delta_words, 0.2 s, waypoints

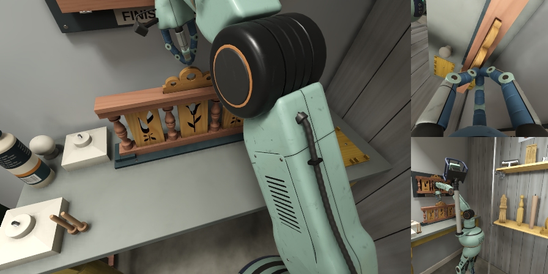R -48 254 503, 23 97 3, -22 2 98, 0, tips 0 -7 148, 8 5 148, -7 4 148. Base. Head -17 49. Camera 560, 0 75 66, 100 0 0

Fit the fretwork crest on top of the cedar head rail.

R right 4 down 3 near 3 tipnear 1 ccw 1 tipleft 5 close 1t500502499i497498499m504497498 B500500500
